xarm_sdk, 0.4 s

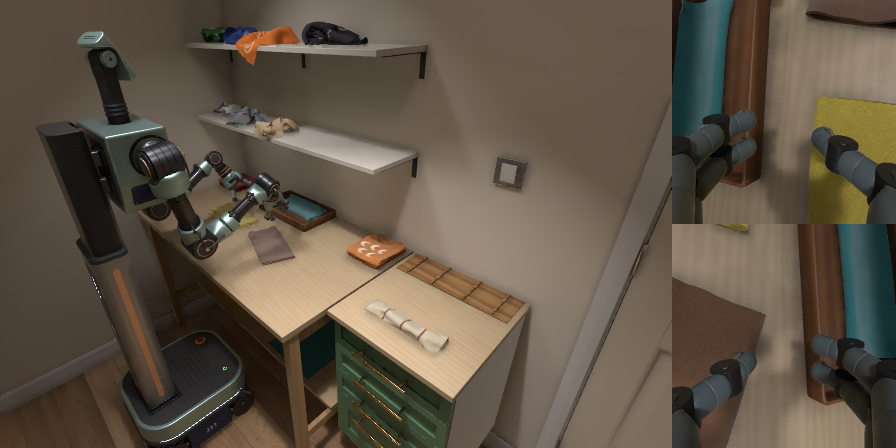R 523 -110 106, 41 42 -81, 90 0 44, 41, tips 0 -30 146, 12 28 147, -12 28 147. L 523 110 107, 40 -42 -81, -90 0 -44, 42, tips 0 30 146, 12 -29 147, -12 -29 147. Base. Camera -274 -1313 816, 60 64 -48, 72 -70 -3
right.set_servo_cartesian([522.7, -110.2, 105.5, 151.3, -22.1, 101.3])
right.set_gripper_position(278)
right.move_thumb(0.0, -29.9, 146.0)
right.move_index(11.5, 28.4, 146.9)
right.move_middle(-11.5, 28.3, 147.1)
left.set_servo_cartesian([523.3, 110.4, 107.2, -151.5, -22.0, -101.6])
left.set_gripper_position(282)
left.move_thumb(0.0, 30.0, 145.8)
left.move_index(11.5, -28.9, 146.8)
left.move_middle(-11.5, -28.9, 146.9)
base.move(0.0, 0.0, 0.0)

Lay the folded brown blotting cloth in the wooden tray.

right.set_servo_cartesian([451.8, -109.2, 96.2, 160.7, -24.9, 98.4])
right.set_gripper_position(279)
right.move_thumb(0.0, -30.0, 146.0)
right.move_index(11.5, 27.9, 146.9)
right.move_middle(-11.5, 28.4, 147.0)
left.set_servo_cartesian([452.3, 110.5, 98.5, -161.1, -25.0, -98.6])
left.set_gripper_position(283)
left.move_thumb(0.0, 30.1, 145.8)
left.move_index(11.5, -29.1, 146.8)
left.move_middle(-11.5, -29.1, 146.8)
base.move(-0.1, -0.1, 0.0)
